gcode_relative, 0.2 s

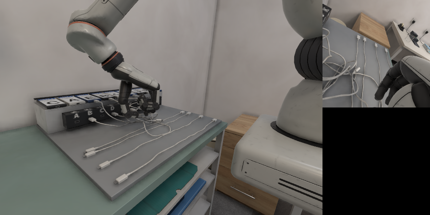R 498 137 73, -4 -7 -100, -36 -93 8, 6, tips 24 47 155, 26 87 156, 9 62 105, -14 57 94, -30 55 84. Base. Camera 123 486 254, 62 -74 -27, -76 -65 5

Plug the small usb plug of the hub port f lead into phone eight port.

G91 G1 X2.5 Y-5.9 Z-2.3 A-0.1 B0.0 C-6.9 S5.7
